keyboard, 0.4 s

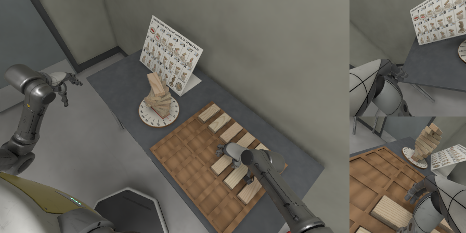R 241 802 250, -1 100 -1, -65 0 76, 62, tips 12 12 134, 25 90 136, 7 90 136, -11 43 71. L -458 638 505, 0 100 -1, -11 -1 -99, 104, tips 9 10 133, 25 -112 135, 6 -113 135, -11 -113 131. Base. Camera 1587, 0 86 52, 100 -1 0

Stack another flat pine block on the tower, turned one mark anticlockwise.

R> a1 f11 x1
